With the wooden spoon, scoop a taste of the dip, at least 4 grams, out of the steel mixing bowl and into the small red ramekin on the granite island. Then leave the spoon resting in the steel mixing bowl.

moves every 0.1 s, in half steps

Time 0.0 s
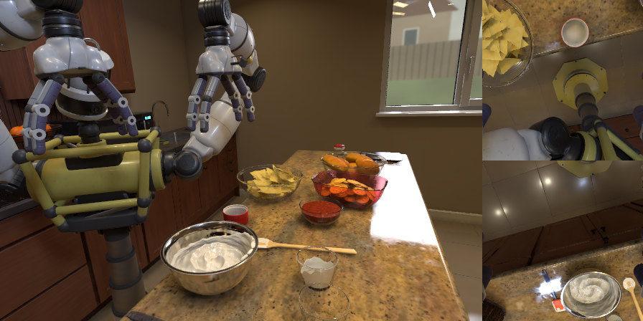C515 R397527433500600500564500577202t529383735i529616735m471616735r471384735e287472464 L484530492500600500436500423202t529617735i529383735m471383735r471617735e512493597

hold
R500496500 L500496500e506500497
R500486502e498494486 L500486500e519498490
R500472502e497486477 L500474500e528488485
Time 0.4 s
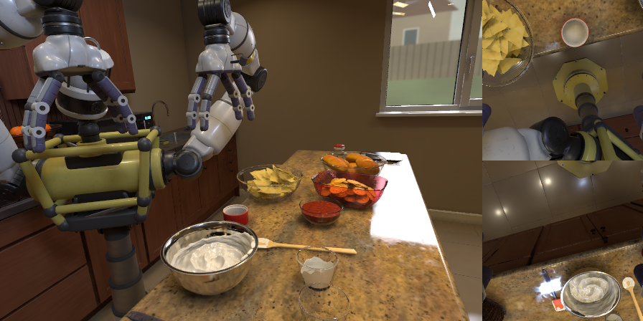C515 R397525433500600500564500577202t529383735i529616735m471616735r471384735e287472463 L484528493500600500436500423202t529617735i529383735m471383735r471617735e514493596

R500460500e497476475 L500462500e530478484
R500450500e500468480 L500450500e524468483
R500444500e502466482 L500444500e520462484
R500450500e502464484 L500450500e516462488
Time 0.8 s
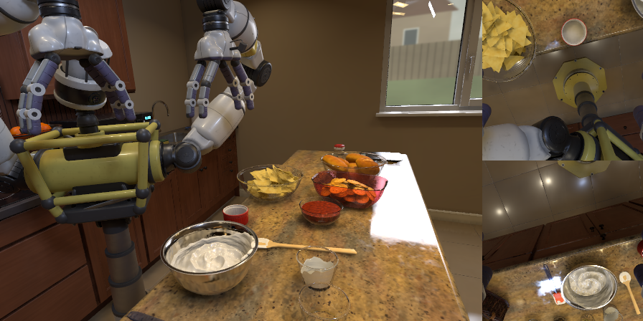C515 R397515433500600500564500577202t529383735i529616735m471616735r471384735e287466459 L484518493500600500436500423202t529617735i529383735m471383735r471617735e518487593

R500456498e501464488 L500456500e513462492
R500458498e499464488 L500458500e511462491
R500458500e499464488 L500456500e511462493
R500458500e499462490 L500456498e509460493
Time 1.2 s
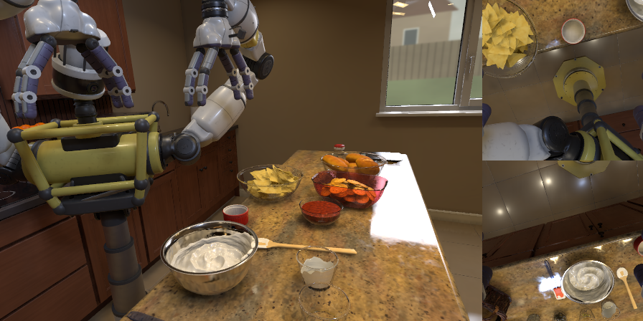C515 R397506433500600500564500577202t529383735i529616735m471616735r471384735e287458457 L484509493500600500436500423202t529617735i529383735m471383735r471617735e521479591

R500456500e499462492 L500456500e509460493
R500456500e499462490 L500458500e509460493
R500456498e501462490 L500456500e509462493
R500458498e501464490 L500458500e509462493
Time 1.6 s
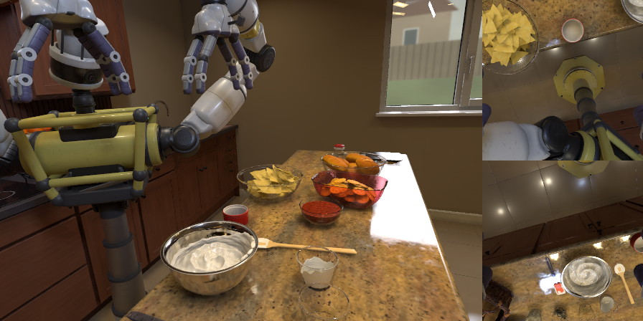C515 R397497433500600500564500577202t529383735i529616735m471616735r471384735e287450455 L484499492500600500436500423202t529617735i529383735m471383735r471617735e523471590

R500456500e499464488 L500456500e509462493
R500458502e499464488 L500458500e509462493
R500462500e498464486 L500460500e511464493
R500472500e496468483 L500470500e515468494
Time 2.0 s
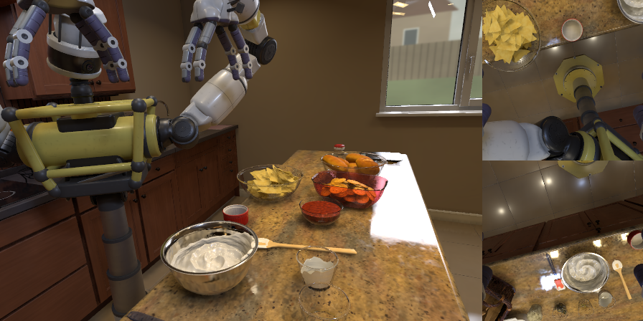C515 R397488433500600500564500577202t529383735i529616735m471616735r471384735e287443453 L484491493500600500436500423202t529617735i529383735m471383735r471617735e524463588

R500484498e498482484 L500484498e513482494
Re499498490 Le509496495
hold
hold
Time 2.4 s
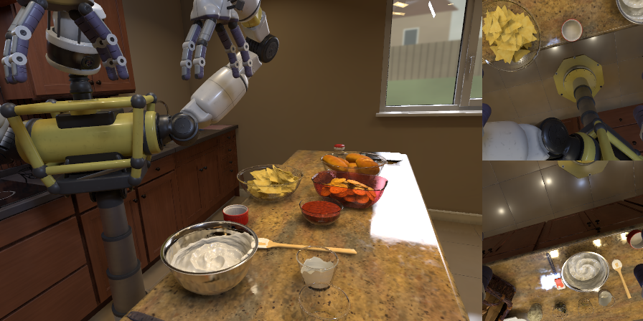C515 R397487433500600500564500577202t529383735i529616735m471616735r471384735e286441450 L484490492500600500436500423202t529617735i529383735m471383735r471617735e526461588

hold
hold
hold
hold
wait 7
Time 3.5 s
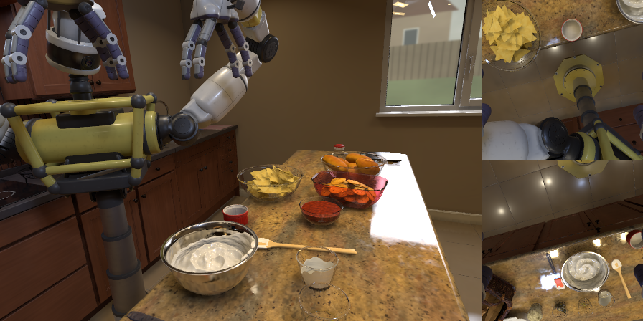C515 R397487433500600500564500577202t529383735i529616735m471616735r471384735e287441450 L484490492500600500436500423202t529617735i529383735m471383735r471617735e526461588

L525518479500494500500t500488500i500512500m500512500r500488500
L552536456500490500500
L568550442502486500500t500489500i500511500m500511500r500489500e501498492
L566550442500486500500t500494500i500511500m500511500r500489500e494492497
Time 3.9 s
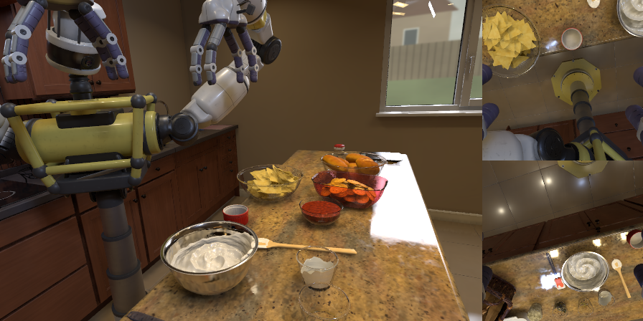C515 R397487433500600500564500577202t529383735i529616735m471616735r471384735e286441450 L492496485499600501441500419183t529605735i529396735m471396735r471605735e528462585

L559548447498486498500t500495500i500511500m500511500r500489500e505500491
L561552445496486498500t500495500i500511500m500511500r500489500
L565558443496488498500t500493500i500511500m500511500r500489500
L563560445496488498500t500492500i500511500m500511500r500489500
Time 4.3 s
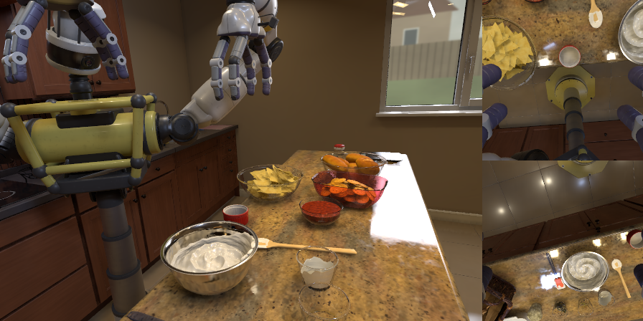C515 R397487433500600500564500577202t529383735i529616735m471616735r471384735e286441450 L505507474498600501449500414163t529597735i529409735m471409735r471591735e531464580

L559560449497488496500t500492500i500511500m500511500r500489500
L559562449497488496500t500492500i500511500m500511500r500489500
L561568445497488496500t500492500i500511500m500511500r500489500
L561570445498488498500t500491500i500511500m500511500r500489500
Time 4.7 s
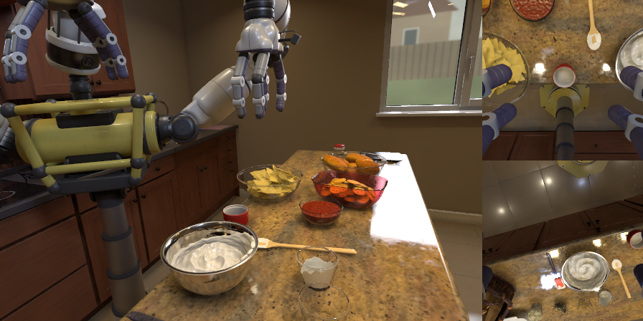C515 R397487433500600500564500577202t529383735i529616735m471616735r471384735e286441450 L517520463499600501457501410138t529586735i529423735m471423735r471578735e536467574

L561572447498488498500t500491500i500511500m500511500r500488500
L559574449496488498500t500490500i500512500m500512500r500488500
L556578450497490496500t500490500i500512500m500512500r500488500
L556580450497490496500t500490500i500512500m500512500r500488500
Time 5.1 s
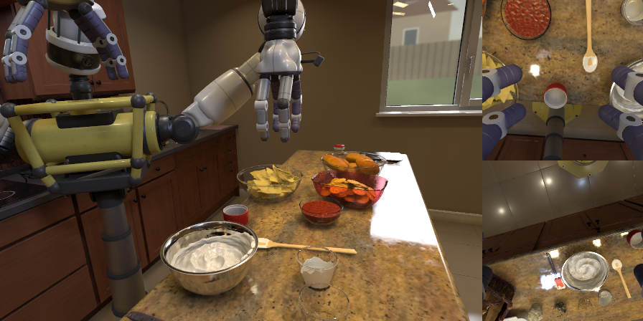C515 R397487433500600500564500577202t529383735i529616735m471616735r471384735e287441450 L529536452499600502464501407112t529574735i529437735m471437735r471563735e541471567

R500500500 L554582450497490496500t500491500i500512500m500512500r500488500
L554586452496490498500t500489500i500512498m500512498r500488498
L552588454496492498500t500488499i500512490m500512490r500488490
L554592454496492498500t500488500i500512484m500512484r500488484
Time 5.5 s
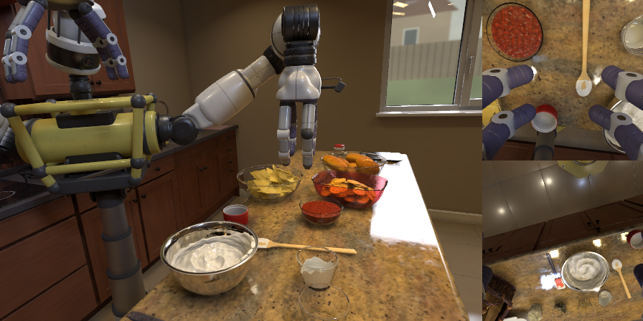C515 R397487433500600500564500577202t529383735i529616735m471616735r471384735e287441450 L539551444499600502470501405088t529563735i529450734m471449734r471550734e545476559

L552594454496492498500t500488499i500506490m500506490r500495490e530546469
L548596455496492498500t500488492i500503492m500503492r500497492e530548469
L547600459496494498500t500488485
L543596463497494496500t500494495i500504496m500504496r500496496
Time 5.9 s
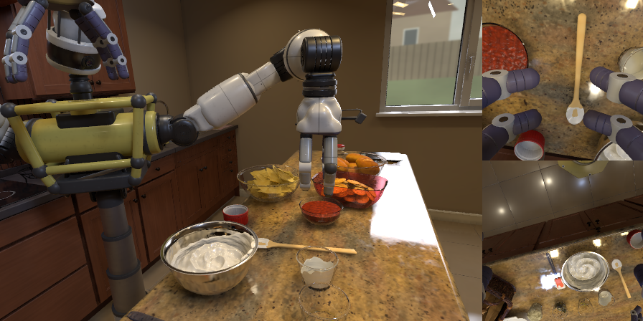C515 R397487433500600500564500577202t529383735i529616735m471616735r471384735e287441451 L550573434498600502476502403059t529544727i529460718m471460718r471540718e550484550

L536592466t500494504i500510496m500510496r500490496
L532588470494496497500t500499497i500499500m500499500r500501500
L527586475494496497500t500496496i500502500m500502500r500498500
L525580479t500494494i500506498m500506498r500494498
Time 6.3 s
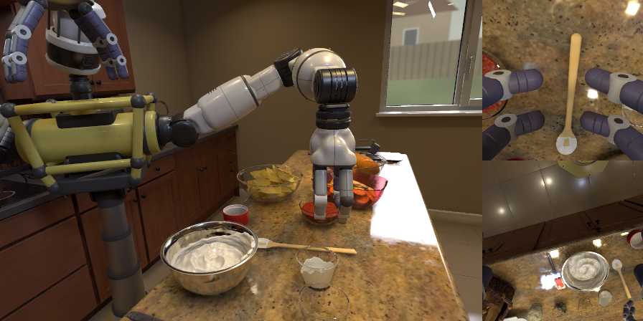C515 R397487433500600500564500577202t529383735i529616735m471616735r471384735e287441450 L557592428499600502479501402051t529540723i529463717m471463717r471537717e553489543

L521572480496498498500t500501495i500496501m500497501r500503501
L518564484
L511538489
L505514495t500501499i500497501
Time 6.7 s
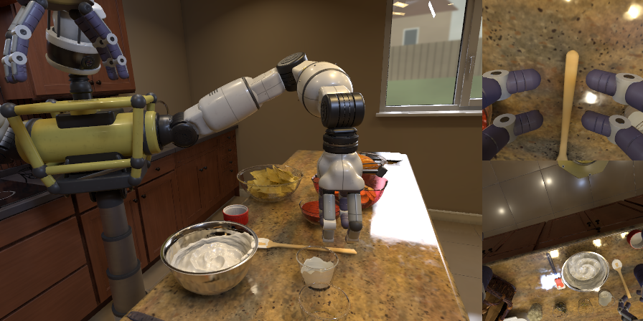C515 R397487433500600500564500577202t529383735i529616735m471616735r471384735e287441450 L560604425499600501480501402053t529540718i529461717m471462717r471538717e554493538

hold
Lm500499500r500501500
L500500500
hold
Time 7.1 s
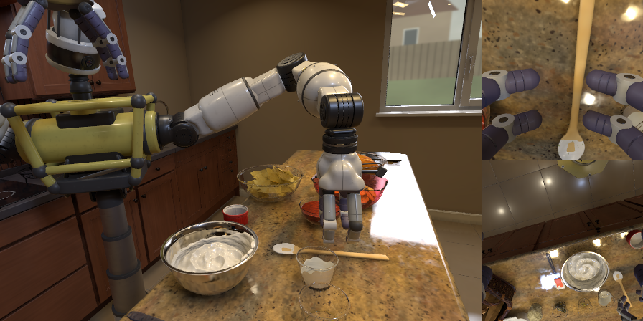C515 R397487433500600500564500577202t529383735i529616735m471616735r471384735e287441450 L561605424500600500480500402055t529540718i529460718m471460718r471540717e555493539

hold
hold
L520504486t500490493i500511493m500510493r500489493
L537508474500504500500t500496499i500504499m500503499r500497499
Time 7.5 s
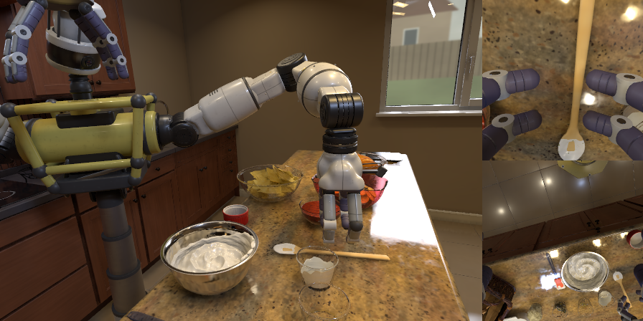C515 R397487433500600500564500577202t529383735i529616735m471616735r471384735e287441450 L562605424500600500480500402051t529538716i529462717m471462716r471538716e555494538

L548514468t500495499i500510497m500510497r500491497
L546518469500504500500t500496497i500500497m500501497r500500497
L540522473i500505496r500500496
L535526474498504498500i500499497m500501497r500500497
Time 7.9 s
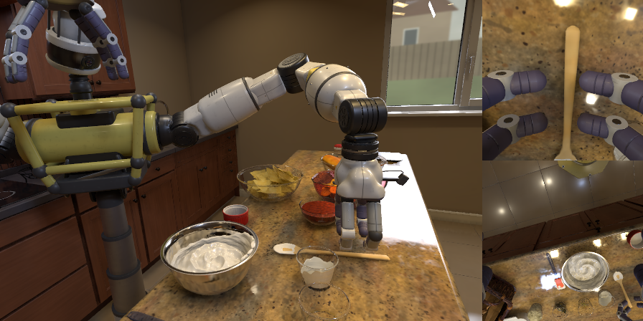C515 R397487433500600500564500577202t529383735i529616735m471616735r471384735e287441450 L570607418499600501477501403037t529531713i529468712m471469712r471532712e554495530

L529534479t500504504i500508497m500508497r500491497
L522538487498502498500t500500503i500515493m500517493r500482493
L511538493t500498498i500501500m500501500r500498500
L502534498t500497496
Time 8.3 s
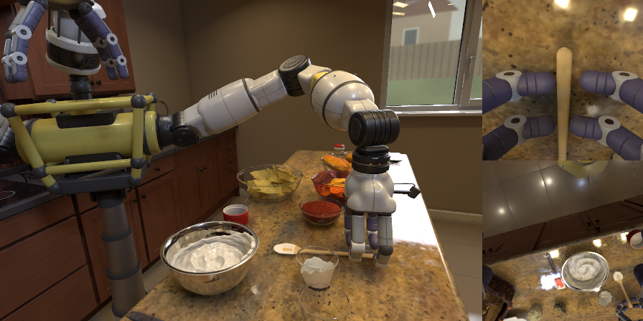C515 R397487433500600500564500577202t529383735i529616735m471616735r471384735e287441450 L575615414499600501475501403026t529531713i529479707m471479707r471521707e554497524

L500528500
L500522500
L500512500
Lt500501501i500499501m500499501
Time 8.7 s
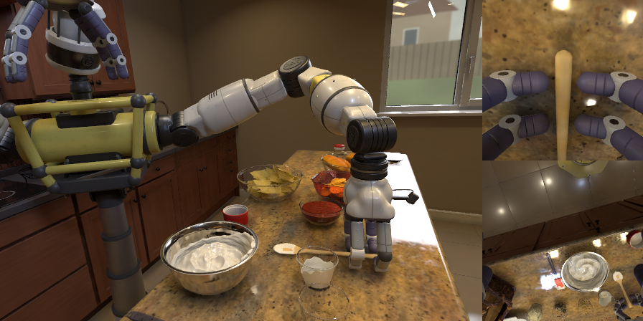C515 R397487433500600500564500577202t529383735i529616735m471616735r471384735e287441450 L575619414500600500475500403031t529529710i529472710m471472709r471528709e555498524

Lr500502501
Lt500501502i500498502r500502502
Lt500496501i500503501m500503501r500497501
L500504502i500504501m500504501
L502500502t500496501r500496501
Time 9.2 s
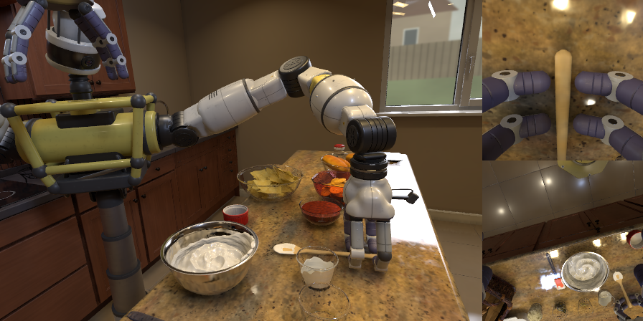C515 R397487433500600500564500577202t529383735i529616735m471616735r471384735e287441450 L575618414500600500475500403027t529526710i529473710m471473710r471527710e555498524

Lt500499499i500503499m500503499r500497499
L500500500t500494497i500510495m500510495r500489495
Lt500489494i500517491m500517491r500483491
L500498500i500515493m500515493r500485493
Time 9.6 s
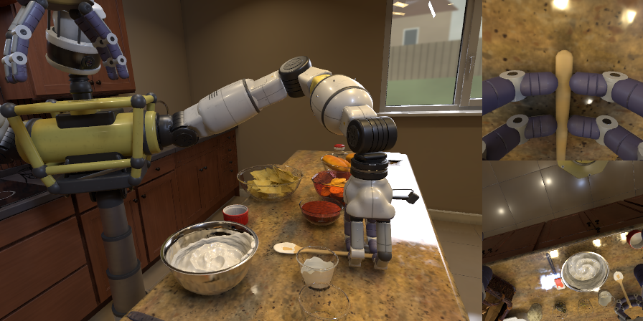C515 R397487433500600500564500577202t529383735i529616735m471616735r471384735e287441450 L575619414500600500475500403011t529519708i529482707m471482707r471519707e555498524

Lt500504503i500494504m500495504r500505504
Lt500505504i500493505m500494505r500506504
Lt500506504i500492505m500493505
Lt500502501i500496502m500496502r500503501
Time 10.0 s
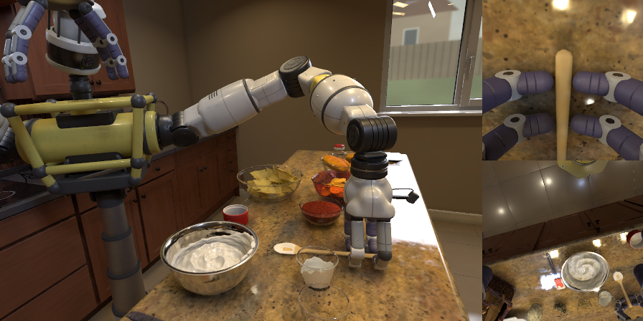C515 R397487433500600500564500577202t529383735i529616735m471616735r471384735e287441450 L575618414500600500476500403022t529524711i529476711m471476711r471524711e555498525

Li500500499m500499500
Lt500493499i500506499m500506499r500494499
L500502500
L500504500
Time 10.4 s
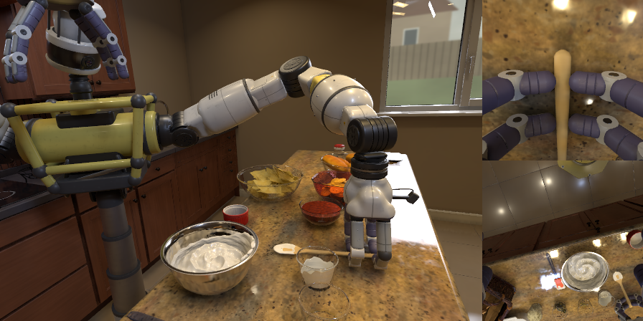C515 R397487433500600500564500577202t529383735i529616735m471616735r471384735e287441450 L575618414500600500475500403014t529519711i529480711m471480711r471520711e555498524

Lt500502500i500500499m500500499r500499500
Lt500499498i500505497m500505497r500496498
hold
L500502500i500504499
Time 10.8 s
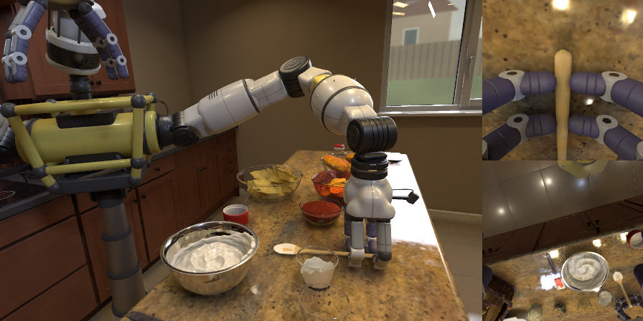C515 R397487433500600500564500577202t529383735i529616735m471616735r471384735e287441450 L575619414500600500476500403013t529519710i529481710m471481710r471519710e555498524

L500494500m500504499
L500470500498500498500
L498440496499502494500m500503499
L492412485497506490500i500503498m500504498r500496498
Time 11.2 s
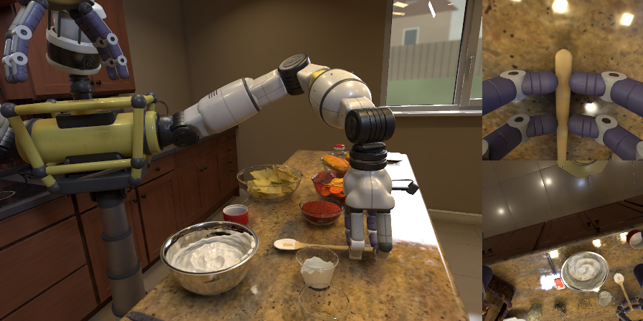C515 R397487433500600500564500577202t529383735i529616735m471616735r471384735e287441450 L576611414503600499475499403011t529519709i529482710m471482710r471519710e554496526

L483396472498514486500t500498499
L475394459496520483500i500504498m500505497r500495497
L470402450496524483500t500497499i500505498m500506497r500494497
L463408443494526483500r500493497
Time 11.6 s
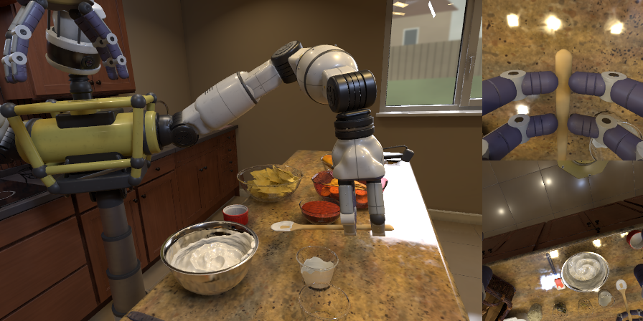C515 R397487433500600500564500577202t529383735i529616735m471616735r471384735e287441450 L571590405514599494461500408011t529519710i529482709m471482710r471519710e549485526

L455414440492528483500t500496498i500506497m500507496
L445420437492532483500i500507497m500508496r500492496
L437428436490534485500t500495497i500507496r500491495
L432434433490534487500i500508496m500509495r500490495e479472487
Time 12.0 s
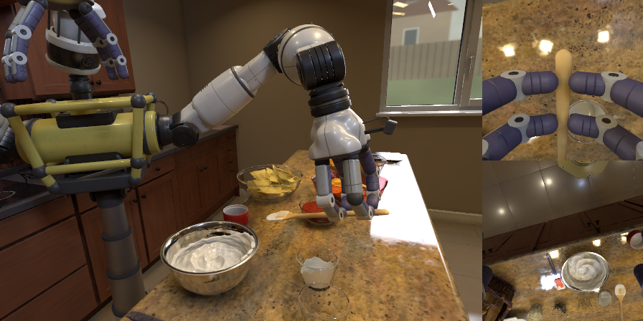C515 R397487433500600500564500577202t529383735i529616735m471616735r471384735e287441450 L560574391523596484441501419011t529519710i529482709m471482710r471519710e542475522

L427440435489536489500t500494497i500509496m500510495
L421444438487536488500i500509495r500489494
L414450441487536490500t500493496i500510495m500511494r500488494
L412454447485536492500
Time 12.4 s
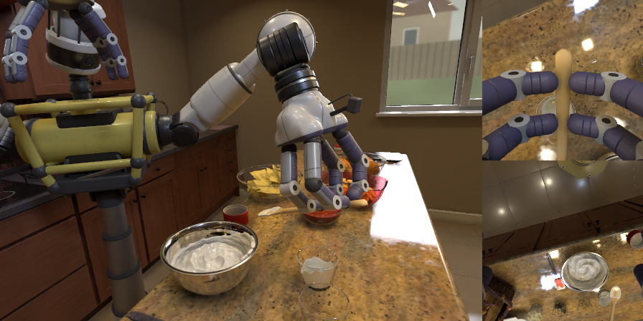C515 R397487433500600500564500577202t529383735i529616735m471616735r471384735e287441450 L543562378526592471423502437011t529519710i529482710m471482710r471519710e537469519

L409458451485536494500i500511494m500513494r500487493
L407462454485536494500
L401464456485536494500t500492495i500513493m500514493r500486492
L398468459484534496500e502502504
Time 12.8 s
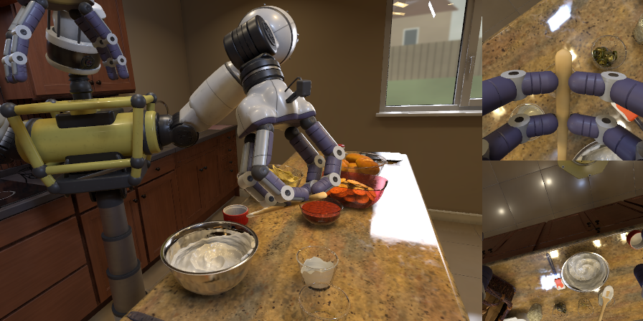C515 R397487433500600500564500577202t529383735i529616735m471616735r471384735e287441450 L523554368522587456410502457010t529519710i529482710m471482710r471519710e534466518

L398470461484534498500t500491494i500514492m500515491r500484491
L398472463484534498500
L399472468484534500500t500490494i500515492m500516491r500483490
L393474469482534500500
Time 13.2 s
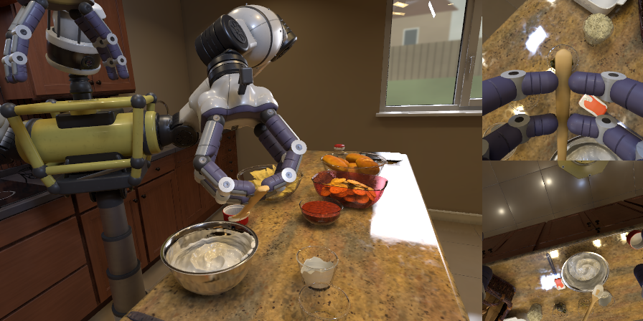C515 R397487433500600500564500577202t529383735i529616735m471616735r471384735e287441450 L504549361515582445403502477010t529519710i529482710m471482710r471519710e533464517

L397478471482532502500t500489493i500517491m500518490r500482489
L393484471484534502500e509514491
L395486471483532504500t500488493i500518490m500519489r500480489e510518485
L393494471483532504500e508518481
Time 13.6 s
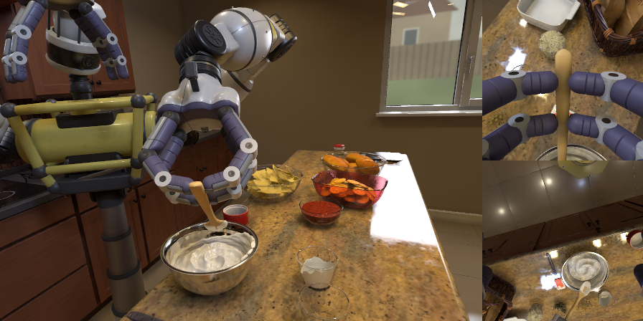C515 R397487433500600500564500577202t529383735i529616735m471616735r471384735e287441450 L479544354500574433400501501010t529518710i529482710m471482710r471519710e532465514

L404498474485528504500
L443500485491518505500
L482500496
Lt500487492m500520489r500479488
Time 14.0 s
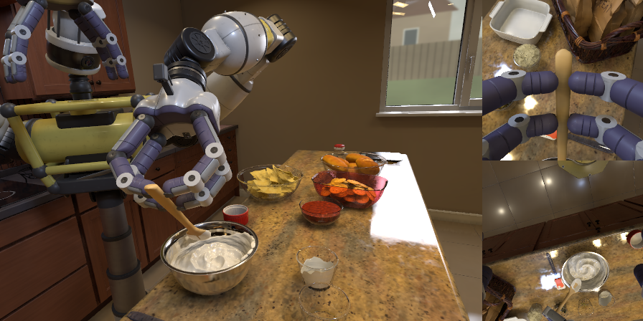C515 R397487433500600500564500577202t529383735i529616735m471616735r471384735e287441450 L468544351493571430401501511010t529518710i529482710m471482710r471519710e532465511

hold
hold
hold
L500500498
hold
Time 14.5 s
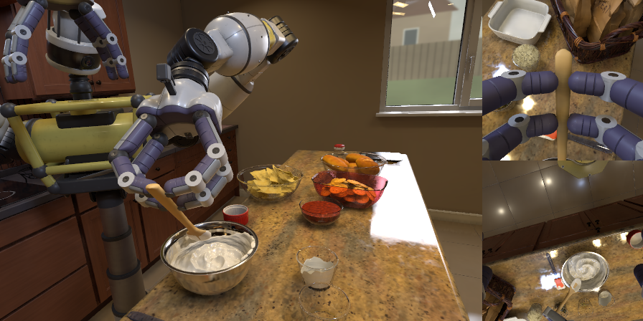C515 R397487433500600500564500577202t529383735i529616735m471616735r471384735e287441450 L469544351492571430401500512010t529518710i529482710m471482710r471519710e533467512

hold
hold
L503528510492500499500
L504554519486500500500
L504576521486500502500
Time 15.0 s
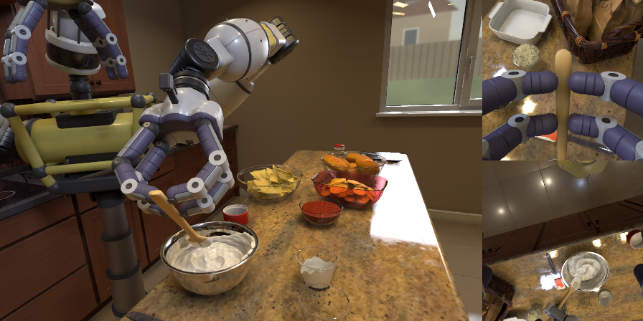C515 R397487433500600500564500577202t529383735i529616735m471616735r471384735e287441450 L469549352492567427401500511010t529518710i529482710m471482710r471519710e534468513

L500580514e526536499
L499584510
L501580508504500498500
L503566512510500499500
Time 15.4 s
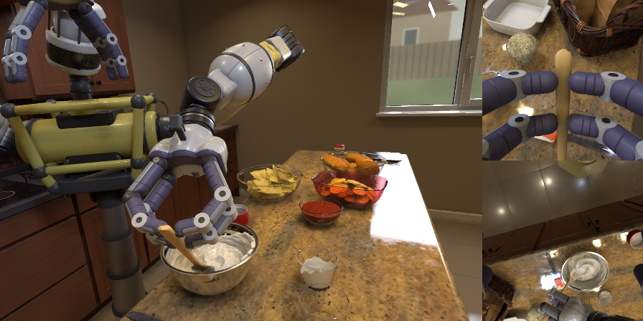C515 R397487433500600500564500577202t529383735i529616735m471616735r471384735e287441450 L469565354492565424401500511010t529518710i529482710m471482710r471519710e538474511

L502550516514502500500
L502538520518502498500
L502532520521500496500
L500532518523500497500
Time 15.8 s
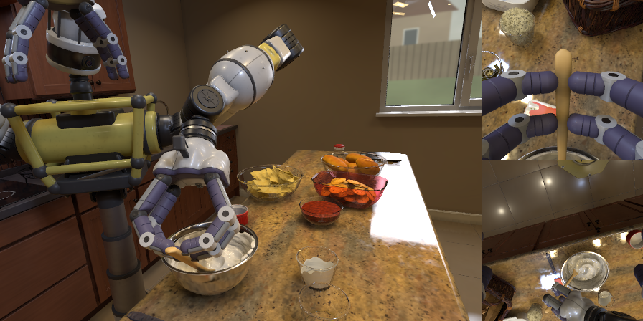C515 R397487433500600500564500577202t529383735i529616735m471616735r471384735e287441450 L470574358492573432401500512010t529518710i529482710m471482710r471519710e536473509

L502534516525498497500
L503536512527500497500
L501536510529500497500
L499526506527500497500
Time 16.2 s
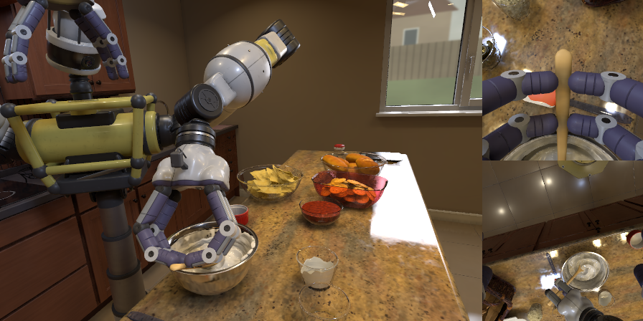C515 R397487433500600500564500577202t529383735i529616735m471616735r471384735e287441451 L470582362493584446401500512010t529518710i529482710m471482710r471519710e532471503

L500512502523500497500
L500504498521500496500e485504460
L499504494519500496500e489514458
L499506490519498496500e489518456
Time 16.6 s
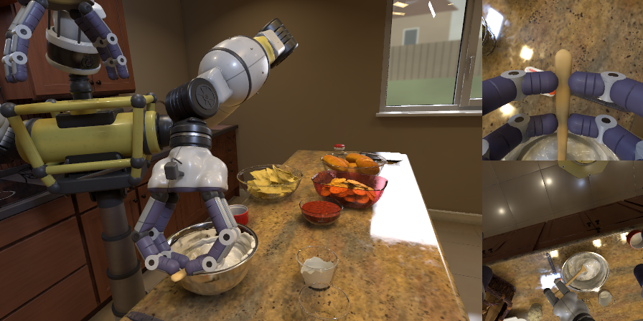C515 R397487433500600500564500577202t529383735i529616735m471616735r471384735e287441450 L470584362495591458401500512010t529518710i529482710m471482710r471519710e529472495

L499506490518498498500e489518458
L499502490516500498500e485512460
L499502490516500498500
L499504492514500498500
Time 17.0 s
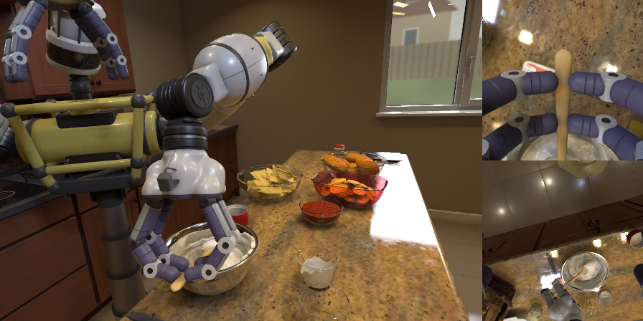C515 R397487433500600500564500577202t529383735i529616735m471616735r471384735e287441450 L470586361496595470401500512010t529518710i529482710m471482710r471519710e527475487

L499500490512500497500e486514466
L499502492512500497500e490520465
L499500492512500497500e490520465
L499500492512500497500
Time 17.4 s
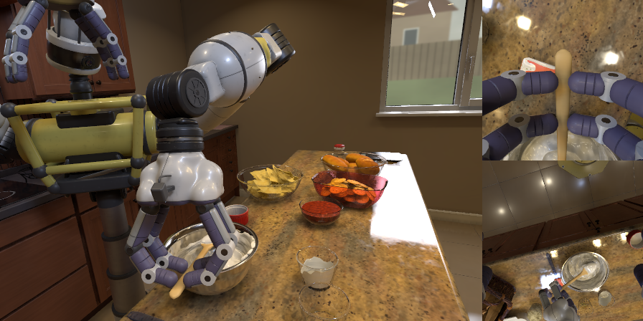C515 R397487433500600500564500577202t529383735i529616735m471616735r471384735e287441450 L470586360497598479401500512010t529518710i529482710m471482710r471519710e524478480

L499498492512500497500
L499498492512498497500
L499494492512498499500
L499496492510500499500
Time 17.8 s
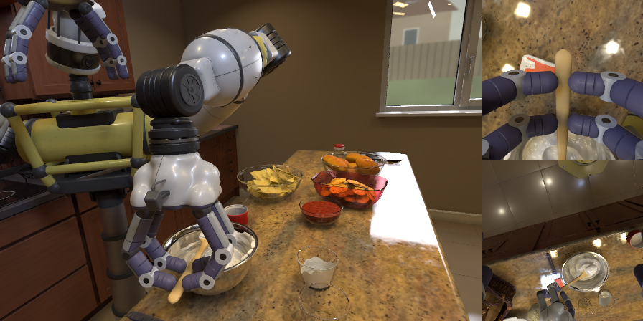C515 R397487433500600500564500577202t529383735i529616735m471616735r471384735e287441450 L470585359498599486401500511010t529518710i529482710m471482710r471519710e520479474

L499494492508500497500
hold
L498498498502500498500
hold
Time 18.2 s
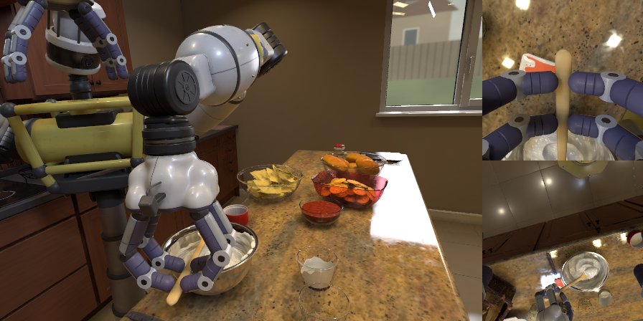C515 R397487433500600500564500577202t529383735i529616735m471616735r471384735e287441450 L469585358499600491401500511010t529518710i529482710m471482710r471519710e517479471

L502500500
hold
hold
hold
